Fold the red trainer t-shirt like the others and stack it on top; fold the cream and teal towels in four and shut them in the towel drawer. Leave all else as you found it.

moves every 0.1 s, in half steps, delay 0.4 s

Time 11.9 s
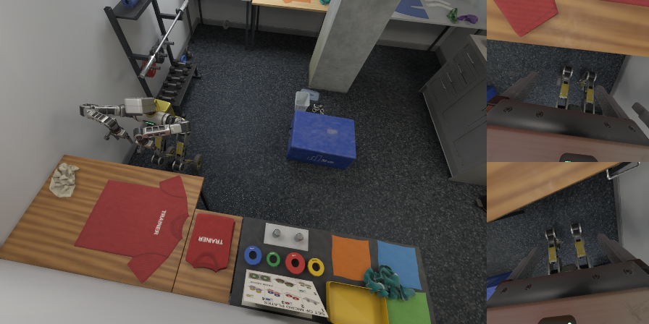C561 R282839481500600500404500529110e222797519 L339832454500600500404500529110e406790479

hold
L518490483496498499500
L548476458490492501500
L568466442484488502500
L573464438484488502500e537510517
L573464438483490500500e531508518
L573462438483490500500e526508515
L573464438483488500500e522508510
L571464437483488500500e518508510
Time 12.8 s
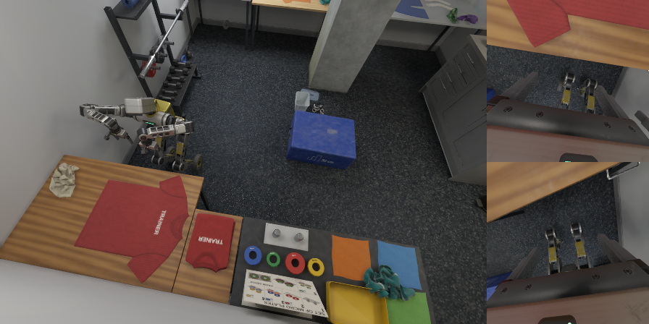C561 R282839481500600500404500529110e222797519 L352826443499600490402501522110e412793481

L573464438483490500500e513506506
L573462438483490500500e509504504
L573462438483488500500e505500503
L571462437483488500500
L571462437483488500500
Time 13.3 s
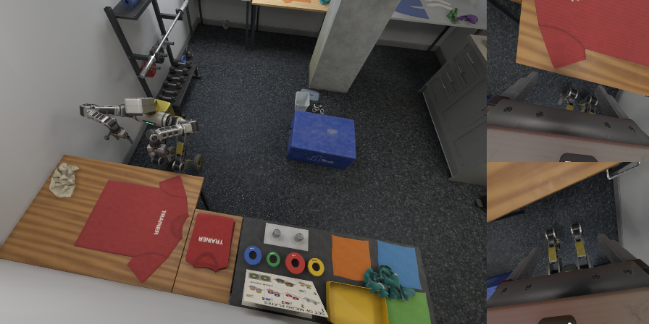C561 R282839481500600500404500529110e222797519 L369817428500597476401503513110e417794484

L571464437483488500500
L571462437483490500500
L573462438484490499500
L573462438483488500500
L571462437483488500500
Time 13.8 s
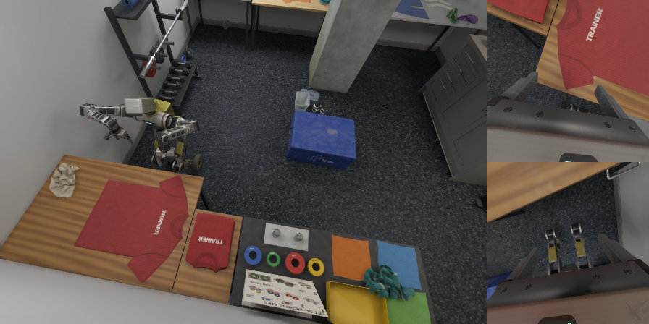C561 R282839481500600500404500529110e222797519 L389806411502593462400503501110e418795484

L562464443483490500500
L539478464488494499500e467506470
Le486510481
hold
hold
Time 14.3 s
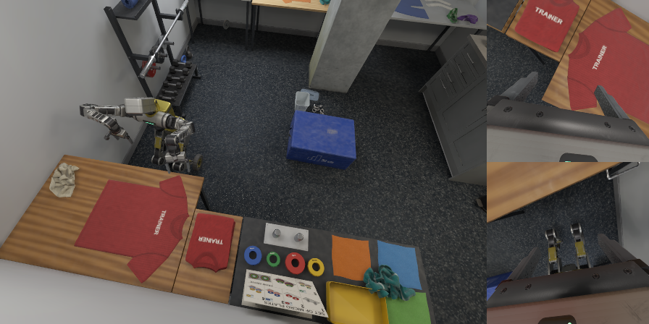C561 R282839481500600500404500529110e222797519 L409796394506586449400501491110e412794480

hold
hold
B501500500
B508500503
B521500508
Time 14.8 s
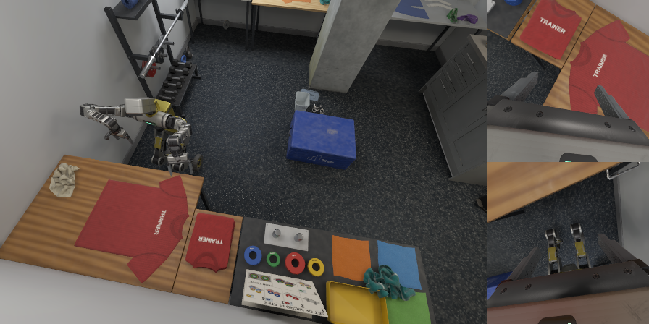C561 R282839481500600500404500529110e222797519 L412794391507584446401501489110e407794476

B536500514
B548501518
B555501521
L501502498 B558501522
L503500499500498500500 B558501522
B553501520
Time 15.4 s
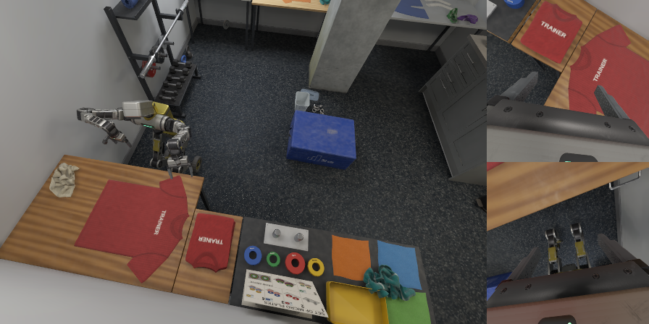C561 R281839466500600500403500526110e220797502 L415794381509584446401501485110e406794466

L500500500 B544501517
B531501513
B516500507
hold
hold
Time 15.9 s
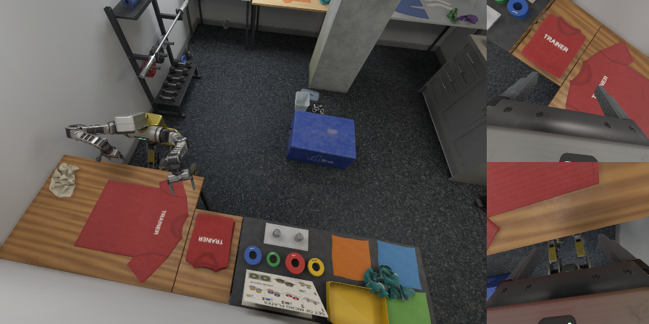C561 R280839436500600500402500519110e217797471 L420794361513584448403501477110e405794447

hold
hold
hold
hold
R489508488500514500496 L494522501504490505496
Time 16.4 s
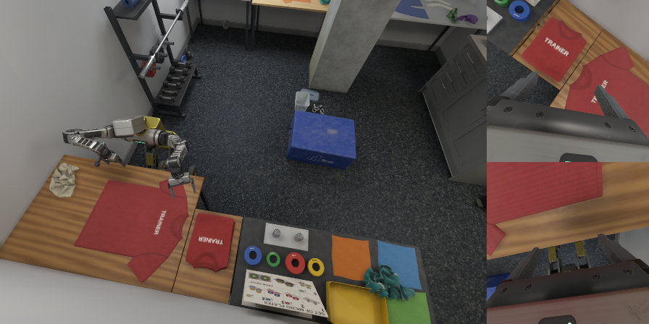C561 R281839430500600500401500517110e216797460 L422794358514584448403501476110e405794441

R480516477500526500492 L488544504507480507492
R476520472500532500500 L485552504509478508500
R476518472500532500496 L484550506508478510496
R475518473500532500500 L484550506508478510500
R476518472500532500497 L485550504509478508497
R476518472500532500500 L485550504509476508500
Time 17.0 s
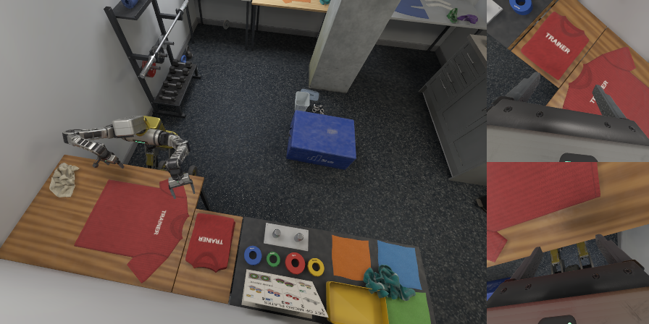C561 R278840427500600500403500526102e215798460 L420799358515586451405499469102e408796441

R475518473500532500496e495502504 L484550506508476510496
R475520473499532502500 L484550506508478510500
R476518472499532502496 L484550506508478510496
R476518472500532500500 L485550504509478508500
R476518472498532499496 L485550504510478509496
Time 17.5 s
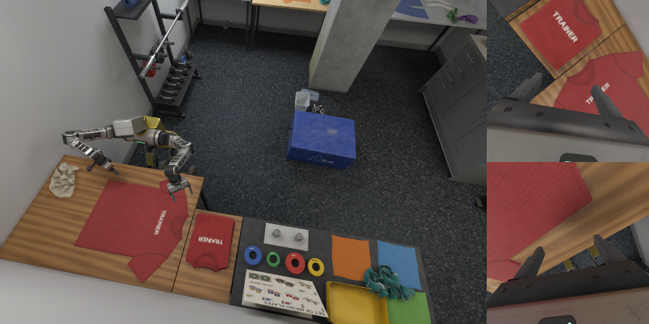C561 R271846419500600500417500556091e213801460 L416814359518591462416494447091e413802441

R477518473500532500500 L484550506509478511500
R476518474500530500496 L484550506508478510496
R475518473500530500500 L484548506508478510500
R475520473500532500496 L482548505509478508496
R476518472500532500500 L482550505509478508500
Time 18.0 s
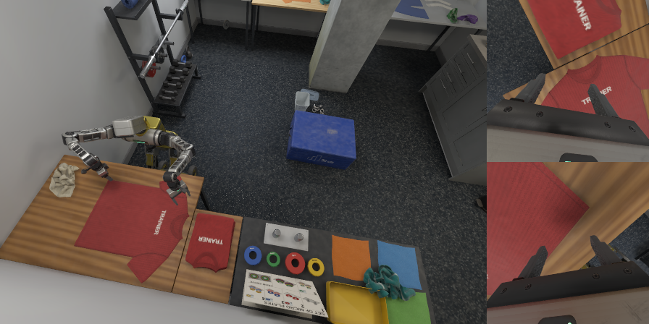C561 R264851411500600500438500579083e211803460 L411828361516595474429492430083e415807439

R476518472499532502497e502500497 L483550503508476510497
R476518472499532502500 L483550503508476510500
R476518472500532500496 L484548506509478508496
R476520472500532500500 L482548505509478508500e499512494
R477518473500530500496 L482548505508478510496e501510496
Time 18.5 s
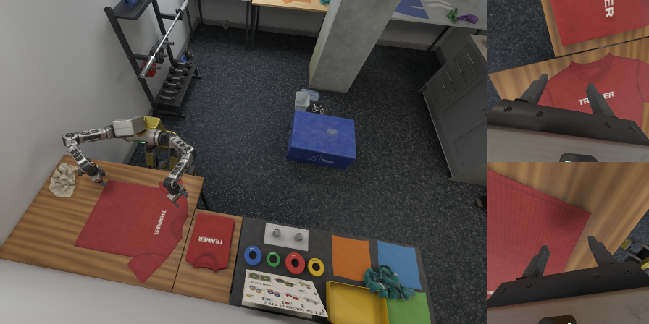C561 R258856404500600500464500593072e211805459 L407841362512598484447493416072e416811437

R476518474500530500500 L482548505508478510500
R476520474500532500496 L482550505508478510496
R479524474497532501500 L483552503508478510500
R481530478499530502500 L486554503507478507500
R486542486500518500500 L491558503504486505500
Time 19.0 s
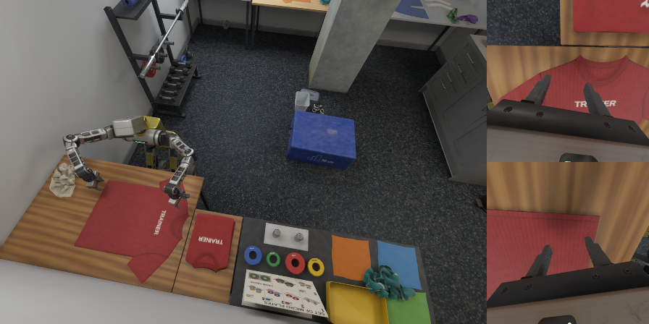C561 R251861396500600501494499600064e212807456 L402854363506600494467496406064e416815435

R492554490 L494564501
R497564498 L499566502
R498562499e497518493 L500564500
R500540500 L500540500
L500514500
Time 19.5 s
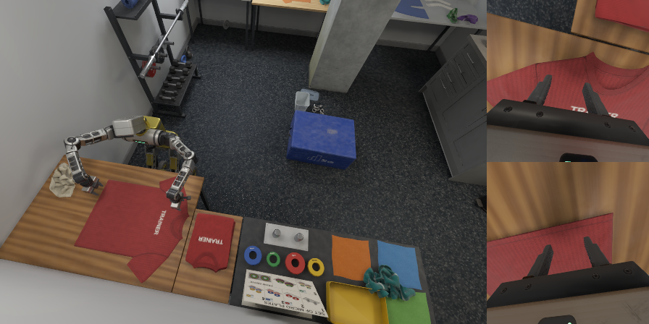C561 R246870391500600500517500599060e212812454 L398870364500600500483500401060e417821434

hold
hold
R500500500
R500502500 L500502500
R500506500
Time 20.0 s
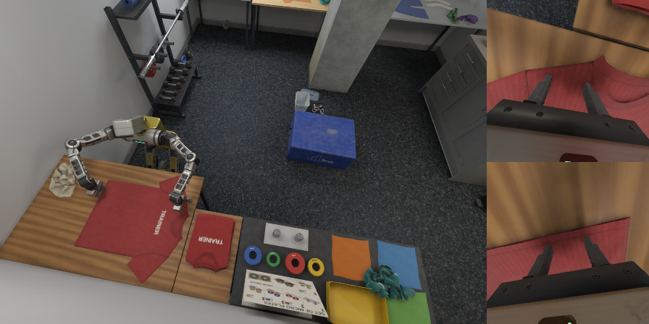C561 R246880391500600500517500599060e211814453 L398881364500600500483500401060e418825434

R500508500 L500504500
R500506500 L500506500
R500506500 L500508500
R500506500 L500506500
R500506500 L500506500
R500506500
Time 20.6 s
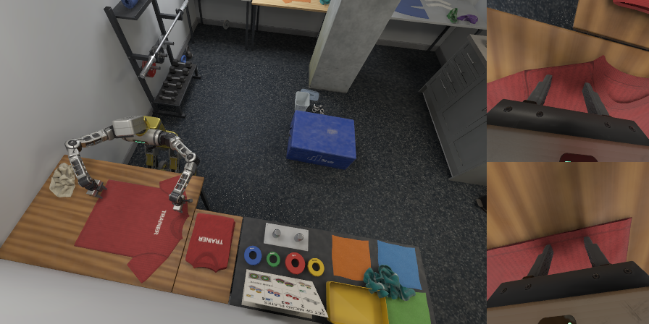C561 R246882391500600500517500599060e211815453 L398881364500600500483500401060e418825434

R500508500 L500506500
R500508500 L500506500
R500506500 L500506500
R500506500500500500492 L500504500500500500492
R500508500
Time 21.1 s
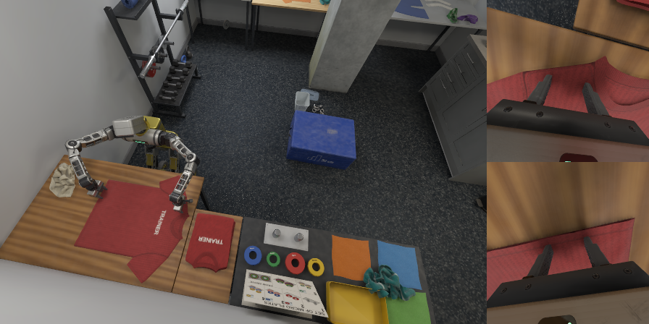C561 R246883391500600500517500599060e211816452 L398883364500600500483500401060e419826434

R499508502
L500504500
R500508500500500500493 L500504500500500500493
L500504500
L500506500
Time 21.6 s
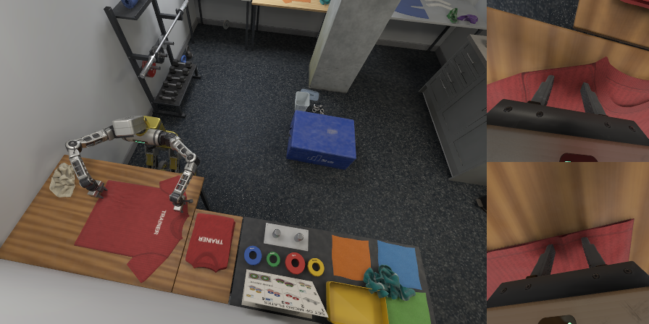C561 R246884391500600500517500599052e211816452 L398884364500600500483500401052e419826434

L500508500
R500506500502500501492 L500508500503500499492
hold
R500508500500500500492 L501506498500500500492
hold
R499506502500500500493 L500508500501500498493
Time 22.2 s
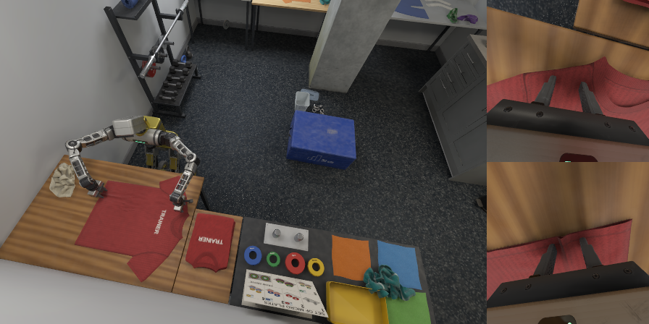C561 R246884391500600499517501599037e211816452 L398884364500600499483499401037e419826434

hold
R498508499502500501492 L502508501500500500492
hold
R500506500502500501493 L502508501503500499494
L500506500503500499500
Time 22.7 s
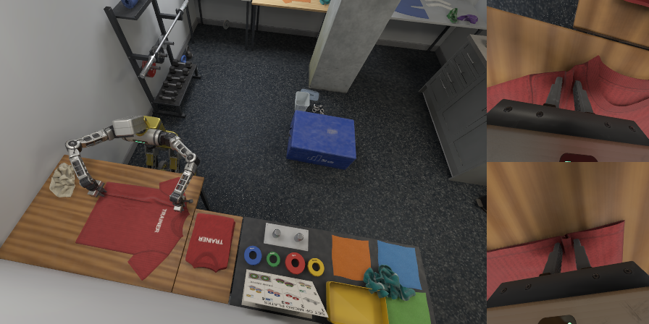C561 R246884391500600499517501599023e211816452 L398884364500600500483500401023e419826434

L500508500501500498497
L500508500500500500500
R499506502500500500495
hold
hold
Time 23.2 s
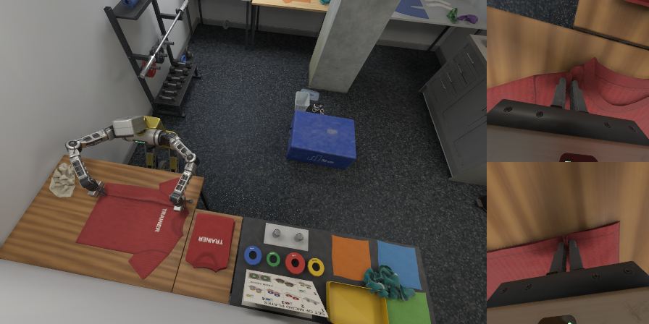C561 R246884391500600500517500599008e211816452 L398884364500600500483500401005e419826434

R500508500 L503506499
hold
L500508500
hold
R499506502
hold
R500508500 L500506500
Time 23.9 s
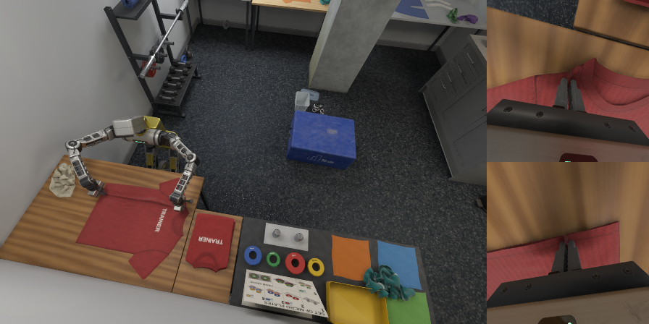C561 R246884391500600499517501598003e211816452 L398884364500600500483499401005e419826434

hold
hold
hold
hold
R499506502
hold
hold
hold
R500508500
hold
hold
hold
hold
R499506502
L500508500
hold
R500508500
L500506500
hold
hold
hold
hold
hold
hold
hold
hold
hold
L500508500
hold
hold
L500506500
hold
hold
hold
hold
hold
hold
L500508500
hold
hold
L500506500
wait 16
R499482502 L501482498
R499458502503500499500 L501458498
R500442500 L500442500
R501440498 L500440500
R500442500 L500442500
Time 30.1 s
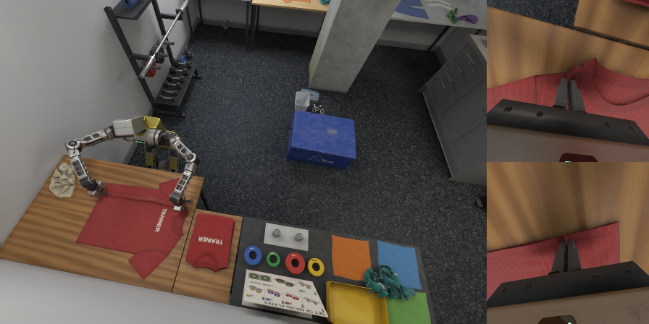C561 R246884391500600499517501598003e211816452 L398884364500600499483499401005e419826434

R500442500 L500442500
R499442502 L500442500
R499442502 L499442502501500498500
R497444505 L498444506
R495446511e505474513 L497446512500500500500
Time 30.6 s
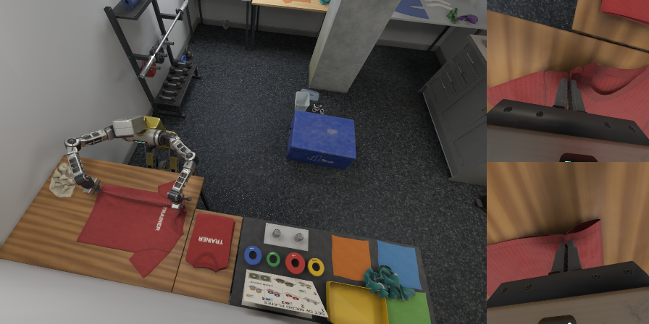C561 R246870391500600500517500598003e212811454 L398870364500600500483500401005e417822434

R493448517494498501500 L493448517493500503500
R493450522486498503500 L493450522486500503500
R489452527481500504500 L490452525482500502500e531486540
R487452530481502504500 L487452530482500502500
R486452532481500504500 L488452533481500504500
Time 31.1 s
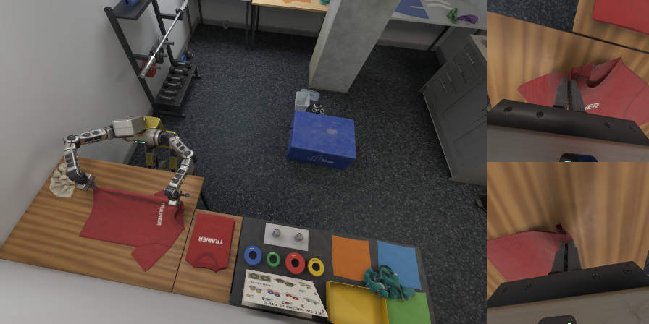C561 R245853392500600500517500599003e213804458 L397853366500600499483499401005e416816435

R485452533481500504500 L488454533481500504500
R487454534482500502500 L487454534481500504500
R487454534482500502500 L487454534482500502500
R487454534481500504500 L487454534483500503500
R487454537482500505500 L487454537483500503500
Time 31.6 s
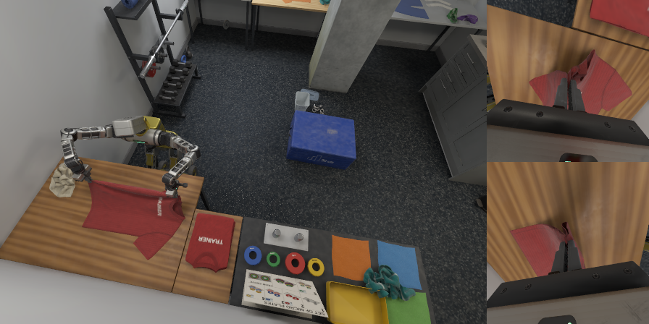C561 R242840400497598482516518597003e205800471 L395840374497598482483482403005e424814445

R486456539483500503500e481498550 L488456540481500504500
R487460542482500502500 L489460541481500504500
R489466545481500504500 L489466545482500502500
R488472550481500504500 L488472550482500502500
R489476555481500504500 L490476554481500504500
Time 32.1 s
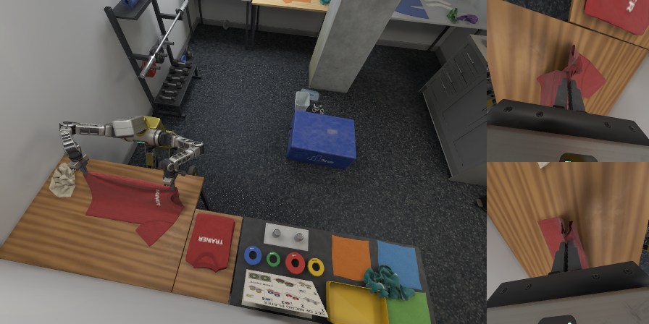C561 R239829409494594467516534593003e200800481 L391829382494594467484466407004e429815452

R491478557481500504500 L490478558482500505500
R490478558481500504500e477536538 L491480559482500505500
R489480560482500502500e478542529 L491480559482500502500
R490480561483502503500e479540527 L490480561482500502500
R490480561482500505500e484536528 L489480560481500504500
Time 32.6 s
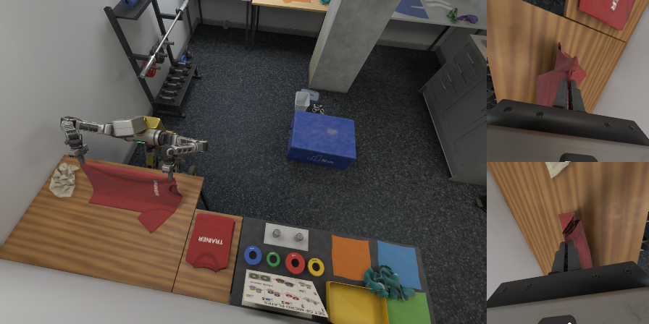C561 R235819423491585448514552584003e193805497 L388819397491585448485447416004e435820461

R491480559481500504500e485536529 L491480559481500504500
R489480560481500504500e488536528 L490480561482502502500
R489480560481500504500e492534523 L490480561482502502500
R490480561482500502500e493532522 L490478561482500505500e502510504
R491480559482500502500e494528520 L491478559482500505500
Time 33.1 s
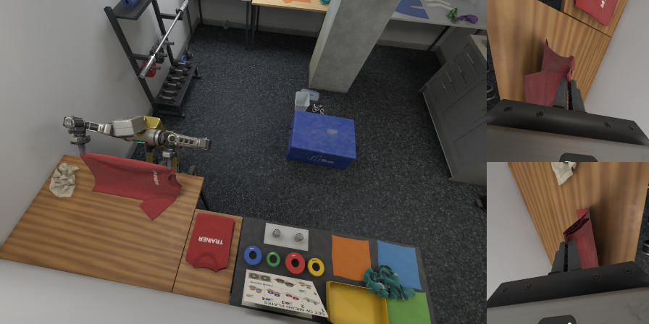C561 R233814440489574434512567573003e187816506 L385814413489574433488432427004e439826468

R491480557483500503500e495524518 L492482555483500503500
R494488534489502502500e497514508 L495488535489500502500
R498496511
R501500498
hold
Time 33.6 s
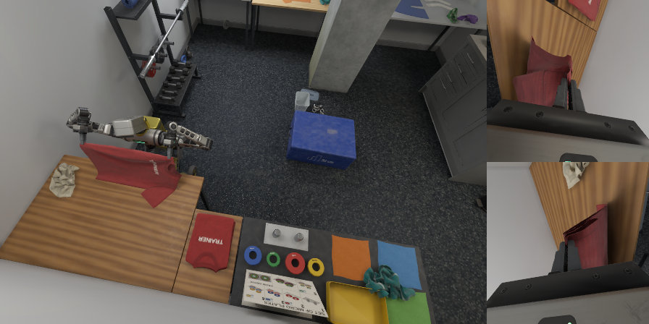C561 R230808456487560421510580560003e185824512 L383808430486560422490420441004e440828471

hold
L500500500
hold
hold
hold
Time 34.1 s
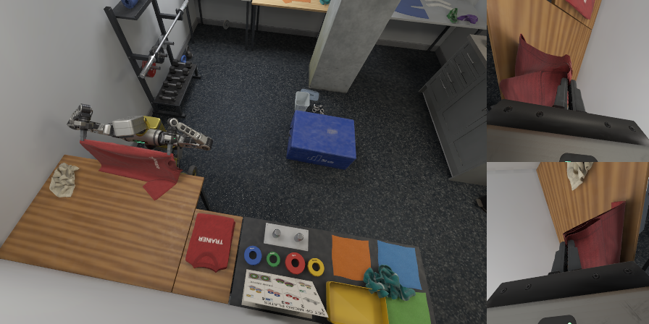C561 R230807459486558420510581557003e185825512 L382807433486558420490418443004e440828471

R500496500 L500496500
R500486500e499488502 L500486500e499486494
R500474500e499476502 L500476500e501474496
R500466500e499468502 L500466500e500466500
R500460500e501462498 L500458500e498460499
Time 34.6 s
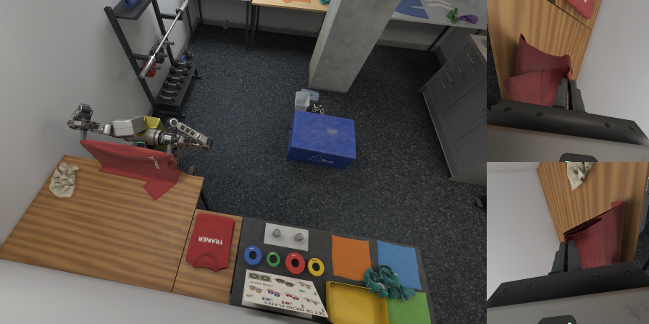C561 R230807459486558420510581557003e185825512 L382807433486558420490419443004e440828471

R500454500e501458496 L500454500e498456496
R498456499e499458497 L500456500e499456497
R497456501e500458500 L500456500e500456500
R499458502e499460502 L502458501e500458500
R502460501e499460502 L502458501e500460500
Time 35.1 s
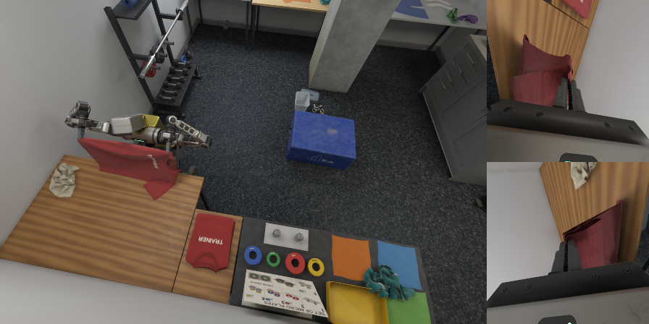C561 R230800459486558420510581557003e186817511 L382800433486558420490419443004e439820470

R500460500e500460500 L500460500e500458500
R500456500e500458500 L500458500e500456500
R500456500e500456500 L500456500e500456500
R500456500e500458500 L500456500e500456500
R500460500e499460502 L500460500e500458500
